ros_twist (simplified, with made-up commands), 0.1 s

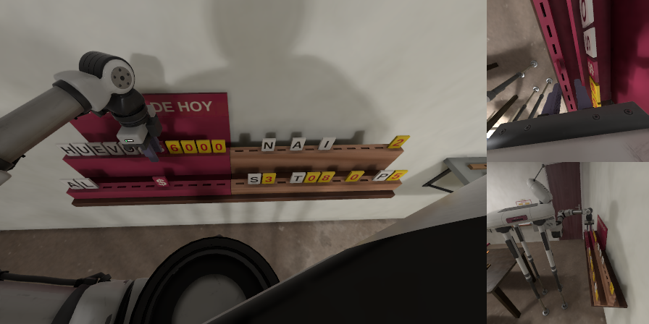R 642 67 1037, -1 -1 -100, 93 -37 0, 26. Base. Head -23 52. Camera 239 -29 1428, 56 -24 -79, -39 -92 0

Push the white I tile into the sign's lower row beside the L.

twist: {linear: {x: -0.063, y: -0.224, z: 0.012}, angular: {x: 0.00, y: 0.00, z: 0.00}}
gripper: {position: 0.026}
cmd_vel: {linear: {x: 0.000, y: 0.000}, angular: {z: 0.00}}
head: {pan: 0.00, tilt: 0.00}
